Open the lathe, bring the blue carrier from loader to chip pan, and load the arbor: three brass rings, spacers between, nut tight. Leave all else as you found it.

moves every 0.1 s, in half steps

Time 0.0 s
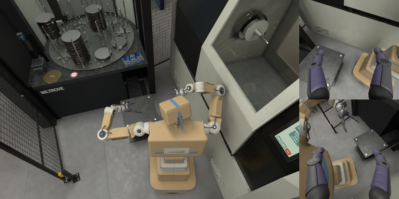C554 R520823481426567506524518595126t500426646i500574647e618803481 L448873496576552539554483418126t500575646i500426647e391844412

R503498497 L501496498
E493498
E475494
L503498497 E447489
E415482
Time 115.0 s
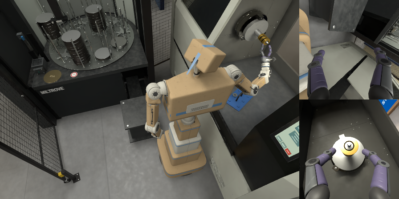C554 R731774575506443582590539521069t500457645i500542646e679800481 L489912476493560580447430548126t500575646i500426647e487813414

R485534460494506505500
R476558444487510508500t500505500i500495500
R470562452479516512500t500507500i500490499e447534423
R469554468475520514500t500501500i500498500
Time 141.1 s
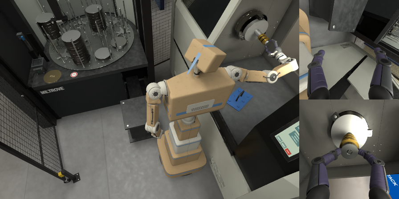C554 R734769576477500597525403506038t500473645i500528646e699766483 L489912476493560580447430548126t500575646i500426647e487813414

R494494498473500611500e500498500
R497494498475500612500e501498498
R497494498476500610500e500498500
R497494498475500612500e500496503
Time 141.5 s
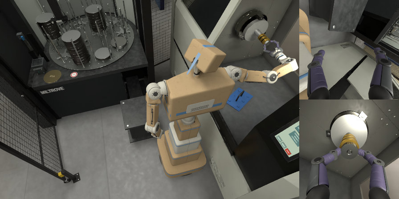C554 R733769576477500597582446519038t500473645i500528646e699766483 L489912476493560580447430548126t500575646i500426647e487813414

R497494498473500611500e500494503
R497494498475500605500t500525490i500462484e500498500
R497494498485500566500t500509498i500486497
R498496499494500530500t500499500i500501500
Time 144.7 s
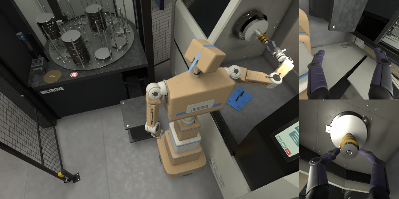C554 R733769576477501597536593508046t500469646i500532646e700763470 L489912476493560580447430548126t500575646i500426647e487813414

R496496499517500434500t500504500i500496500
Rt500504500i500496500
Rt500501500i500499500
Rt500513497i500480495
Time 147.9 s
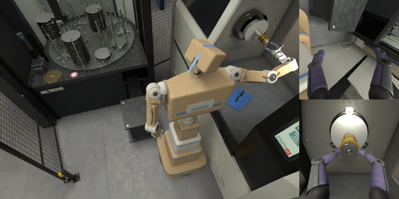C554 R733769576477500597597509522039t500473645i500528646e699766483 L489912476493560580447430548126t500575646i500426647e487813414

R498494499494500530500t500499500i500501500
R498494499498500506500t500497500i500503500
R496496499503500490500t500496500i500505500
R496496499512500452500t500495500i500505500
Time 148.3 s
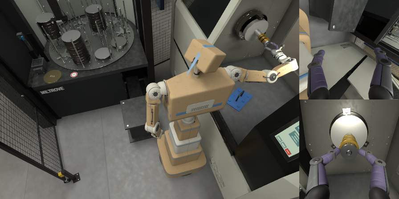C554 R733769576477500597597509522047t500468646i500532646e699766484 L489912476493560580447430548126t500575646i500426647e487813413

R496498499521500412500
R496498499526500391500
R497498498527500389500
R497496498527500389500
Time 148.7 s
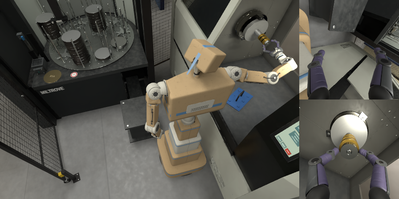C554 R733769576477500597574436517053t500465646i500535646e700766480 L489912476493560580447430548126t500575646i500426647e487813413

R496496499527502386500
R496496499527502389500
R497496500527500389500
R498498499527500389500
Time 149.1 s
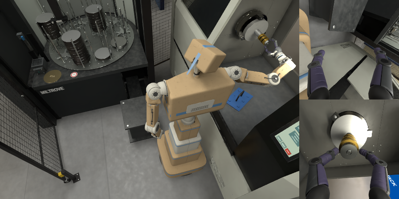C554 R733769576477500597514401503053t500465646i500535646e700766475 L489912476493560580447430548126t500575646i500426647e487813413

R497498500527500386500
R497498498527500389500
R496496499527500389500e501494496
R496496499528500388500e498502503
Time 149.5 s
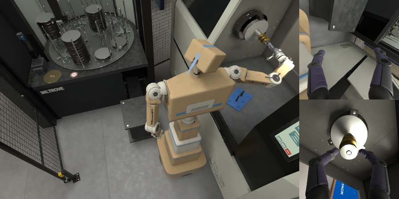C554 R733769576477500597431430483053t500465646i500535646e700764472 L489912476493560580447430548126t500575646i500426647e487813414

R497496500527502389500
R497496500527502386500e501500498
R497496500527500386500e500500507
R498496499527500386500
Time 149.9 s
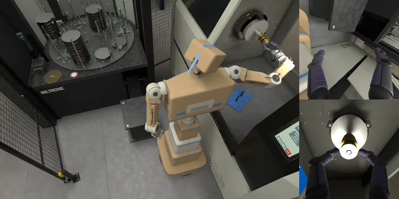C554 R733769576477500597403496477053t500465646i500535646e700764472 L489912476493560580447430548126t500575646i500426647e487813414

R497496500525500388500e500498503
R496498499527500386500e499502504
R496496499528500388500e500504503
R496498499527500389500e500500500
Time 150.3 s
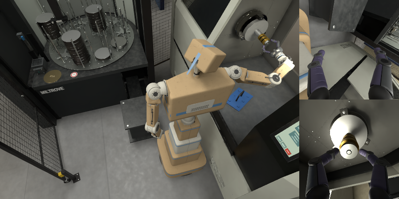C554 R733769576477500597432572484053t500465646i500535646e700764472 L489912476493560580447430548126t500575646i500426647e487813414

R497496500525500388500e500498503
R497496500525500388500e500498503
R497496500527500386500t500505500i500496500
R497496500527500389500e500496497
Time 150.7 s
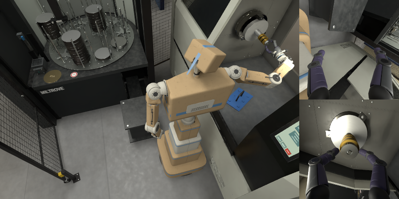C554 R733769576477501597517599503050t500467646i500533646e700763471 L489912476493560580447430548126t500575646i500426647e487813413

R497498498525500395500i500495500
R497498498516500436500t500504500i500496500
R496498499507500476500t500504500i500496500
Rt500500501i500500501
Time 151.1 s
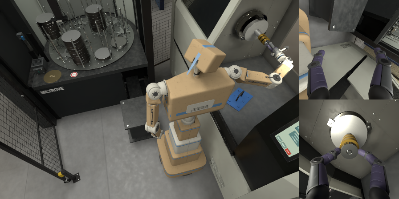C554 R733769576478500597553584512043t500470646i500530646e700763470 L489912476493560580447430548126t500575646i500426647e487813414

Rt500512497i500481495
R497496500497500508500t500526491i500463485
R497496500488500545500t500535483i500451473
R497496500479500585500t500533485i500454475
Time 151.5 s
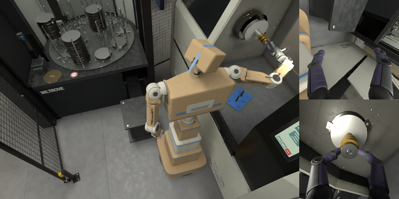C554 R733769576478500597534594507039t500473645i500528646e700763471 L489912476493560580447430548126t500575646i500426647e487813414

R497496500475500607500t500534485i500453475
R498498499473500611500t500532486i500454476
R498498499474500609500i500454477
R496498499473500611500i500455477
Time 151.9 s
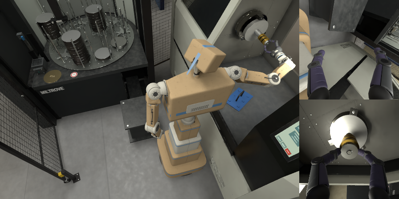C554 R733769576478500597455589490039t500473645i500528646e700765474 L489912476493560580447430548126t500575646i500426647e487813414

R496498499473500611500t500531487
R496498499474500609500i500456478
R496498499473500614500e500502534
R496498499473500614500
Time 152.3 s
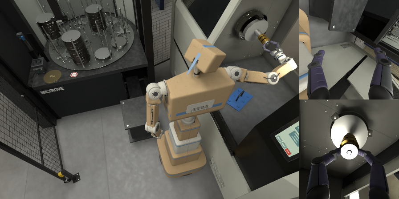C554 R733769576478500597406525478039t500473645i500528646e700767479 L489912476493560580447430548126t500575646i500426647e487813414

R496498499473500611500
R496496499474498609500
R496496499474500609500t500530487i500457479e504492515
R496496499474500609500e500498503
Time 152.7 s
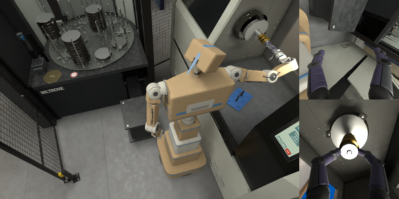C554 R733769576477500597419445481039t500473645i500528646e700766484 L489912476493560580447430548126t500575646i500426647e487813414

R494496498474500609500e502500501
R494496498473500611500e502498504
R496496499472500612500e500498500
R496496499472500612500e501496498
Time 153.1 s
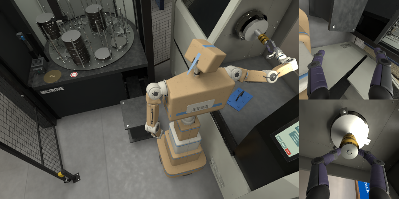C554 R733769576477500597484401496039t500473645i500528646e700766484 L489912476493560580447430548126t500575646i500426647e487813413

R494496498475500612500e503498502
R496496499473500614500e500496503
R496496499473500611500e500498500
R496494499473500611500e500498500
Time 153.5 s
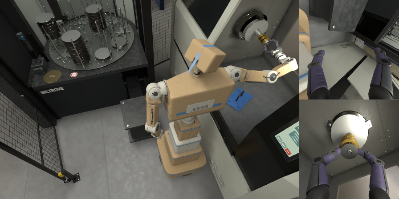C554 R733769576477500597561422514039t500473645i500528646e699766484 L489912476493560580447430548126t500575646i500426647e487813414

R496494499475500612500e500498503
R496496499473500614500e500498503
R496496499473500614500e500498503
R496496499476500603500t500524492i500465486e500500500
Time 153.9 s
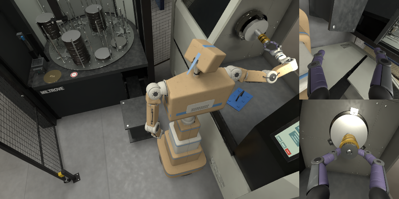C554 R733769577478500597597494522039t500473645i500528646e699766484 L489912476493560580447430548126t500575646i500426647e487813414

R496496499483500569500t500508498i500487497
R497496498492500529500t500499500i500501500
Rt500497500i500503500
R496496499503500490500t500496500i500505500
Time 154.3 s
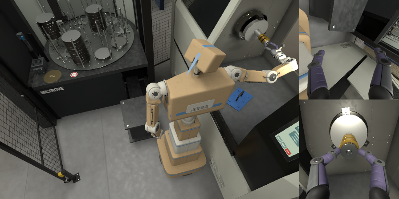C554 R733769576478500597596515522045t500470646i500531646e699766484 L489912476493560580447430548126t500575646i500426647e487813414

R497496500512500452500t500495500i500505500
R497498500521500412500
R496498499526500394500i500502500
R497496498527500389500
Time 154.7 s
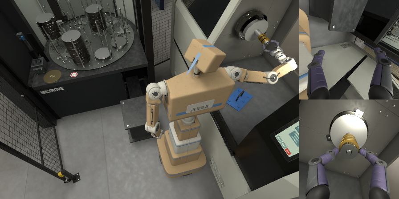C554 R733769577477500597586453520053t500465646i500534646e699767481 L489912476493560580447430548126t500575646i500426647e487813414

R496496499525500388500
R496496499527500386500
R496496499527500389500
R497496498527500389500
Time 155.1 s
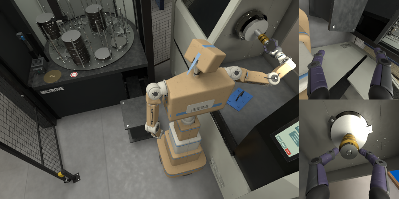C554 R733769577477500597523403506053t500465646i500534646e700766476 L489912476493560580447430548126t500575646i500426647e487813414

R498496499528500388500
R497498500527500389500
R496498499527500389500
R496498499527500389500e501496496
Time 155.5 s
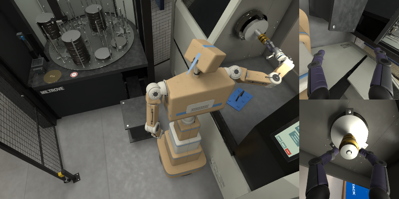C554 R733769577477500597454412489053t500465646i500534646e700764472 L489912476493560580447430548126t500575646i500426647e487813414

R497496500527500389500e499500504
R497496500527502389500
R497496500527502389500e499504502
R497496498527500386500
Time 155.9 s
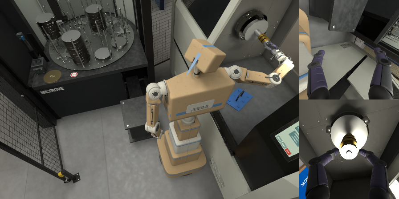C554 R733769576477500597404486478053t500465646i500534646e700764472 L489912476493560580447430548126t500575646i500426647e487813414

R497494500527500386500e501500506
R496498499525500388500
R497496500527500389500e499502504
R496498499527500386500e499502504
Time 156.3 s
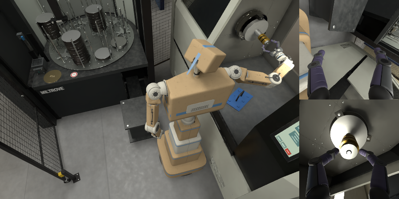C554 R733769576477500597419556481053t500465646i500534646e700764472 L489912476493560580447430548126t500575646i500426647e487813413

R496496499527500389500e499504504
R496498499527500386500
R498496499527500389500e502498501
R497496500527500389500t500505500i500495500e499502504
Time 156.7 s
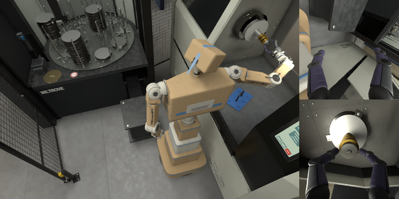C554 R733769576477500597496600499053t500465646i500534646e700764472 L489912476493560580447430548126t500575646i500426647e487813414

R497496500527500389500
R497498500524500397500
R496498499516500433500t500504500i500495500
R496496499t500500501i500495500
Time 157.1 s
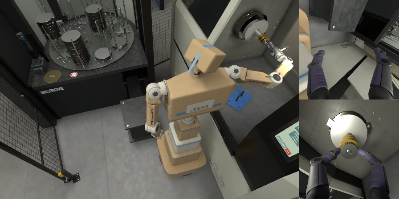C554 R733769576477500597553584512043t500470646i500530647e700762471 L489912476493560580447430548126t500575646i500426647e487813413

Rt500506499i500491498
R497496500500500500500t500519494i500472490
R497496500498500506500t500532486i500456478
R498496499490500545500t500534484i500452474
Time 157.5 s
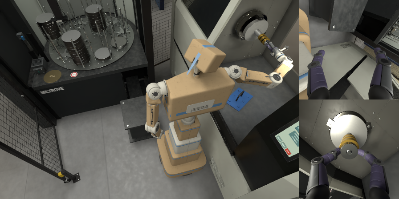C554 R733769577477500597549587511039t500472645i500528646e700762471 L489912476493560580447430548126t500575646i500426647e487813413

R497496498480500587500t500535484i500452473
R497496498474500606500
R498498499472500612500t500534485e498512523
R497498498473500611500
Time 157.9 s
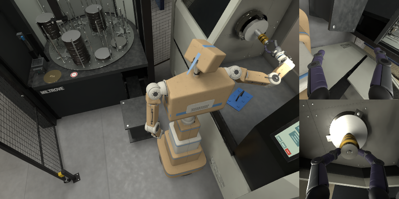C554 R733769577477500597474596494039t500473645i500528646e700765473 L489912476493560580447430548126t500575646i500426647e487813413

R497498498473500614500
R497498498473500611500
R497498498472500612500
R497498498474500609500
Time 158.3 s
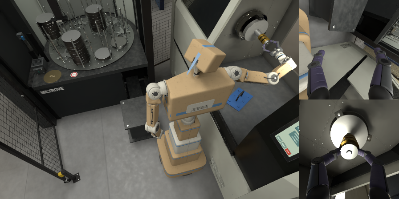C554 R733769577477500597413545480038t500472645i500527646e700766478 L489912476493560580447430548126t500575646i500426647e487813414

R497498498475500612500
R497498498474500609500e501494533
R497498498473500611500
R497496498473500611500e501492516
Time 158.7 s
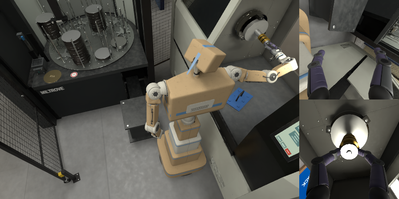C554 R733769577477500597406473478038t500473645i500528646e699766484 L489912476493560580447430548126t500575646i500426647e487813414

R495496497474500609500e502496504
R495496497474500609500e502498501
R495496497473500611500e502498501
R495496497474500609500e501500498
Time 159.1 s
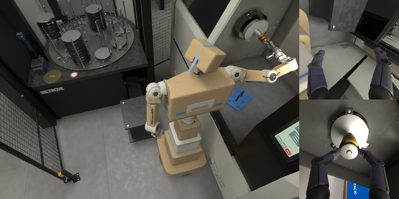C554 R733769577477500597465407492038t500473645i500528646e699766484 L489912476493560580447430548126t500575646i500426647e487813414

R495496497473500611500e500496500
R495496497474500609500e503496502
R495496497475500608500e502498501
R495496497478500593500e503498500
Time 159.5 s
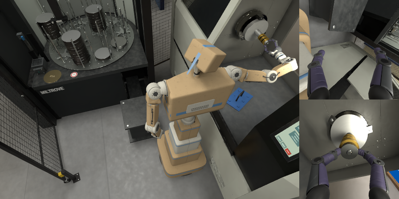C554 R733769577477500597533406507038t500473645i500528646e699766484 L489912476493560580447430548126t500575646i500426647e487813414

R497496498482500573500
R497496498485500563500e501498498
R497496498486500561500
R497496498486500561500e501498498
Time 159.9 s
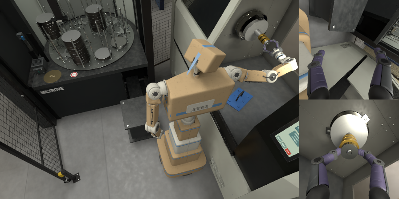C554 R733769577477500597576438517039t500473645i500528646e699766484 L489912476493560580447430548126t500575646i500426647e487813413

R497494498485500563500
R497496498485500563500e500498500
R497496498486500558500
R497496498491500540500
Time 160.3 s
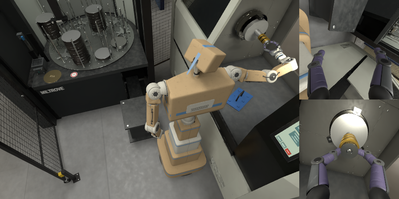C554 R733770577478501597594475522038t500473645i500527646e699766484 L489912476493560580447430548126t500575646i500426647e487813414

hold
hold
Rt500527490i500462483
Rt500509498i500486497
Rt500499500i500501500
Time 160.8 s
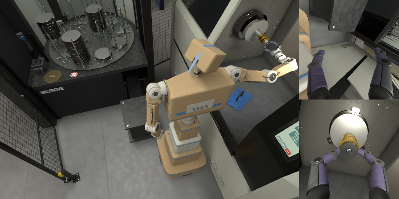C554 R733770577478500597595477522039t500472645i500527646e699766485 L489912476493560580447430548126t500575646i500426647e487813414

Rt500497500i500503500
Rt500496500i500505500
Rt500494500i500507500
hold
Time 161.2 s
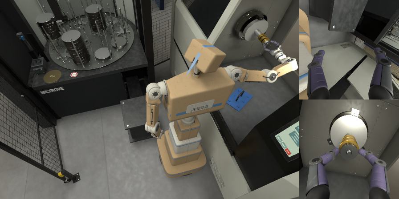C554 R733769577477499597595479522049t500467646i500532646e699766485 L489912476493560580447430548126t500575646i500426647e487813414

hold
R496498495
R502496477e500500476
R504498456t500494500i500506500e502500462
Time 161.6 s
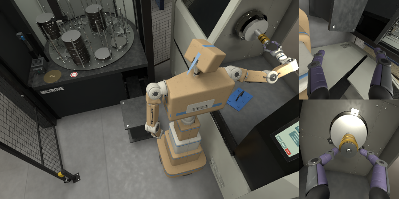C554 R734769574478500597595479522056t500464646i500536646e700766483 L489912476493560580447430548126t500575646i500426647e487813414

R503502443496502495500t500488500i500512500e499508453
R498506440494502488500e496512443
R489516450491504479500
R478522462488504472500i500503500
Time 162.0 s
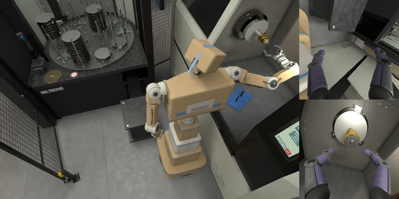C554 R734772563481507598593470521078t500452646i500547646e698770471 L489912476493560580447430548126t500575646i500426647e487813413

R474524471488506469500
R472524473486506468500
R472524473486506468500
R474526471485504470500
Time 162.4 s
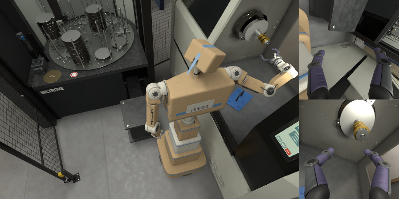C554 R729778557489521597585451521079t500452646i500548646e694778462 L489912476493560580447430548126t500575646i500426647e487813413

R474526471485504470500
R474526471486506468500
R472526473486506468500
R472526473485504470500
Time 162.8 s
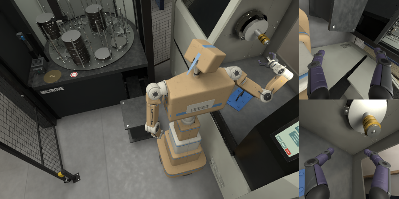C554 R724785551499533594573435523079t500452646i500548646e688783454 L489912476493560580447430548126t500575646i500426647e487813413

R472526473485504470500
R474524474486506471500
R478520479487504476500
R483514486492502484500
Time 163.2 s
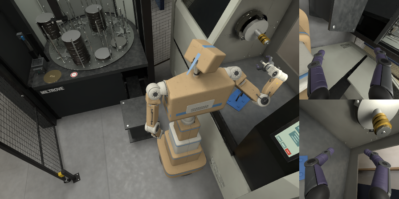C554 R720790545509541591560425528079t500452646i500548646e683786447 L489912476493560580447430548126t500575646i500426647e487813413

R490506493494502491500
R496500499498500496500
hold
hold
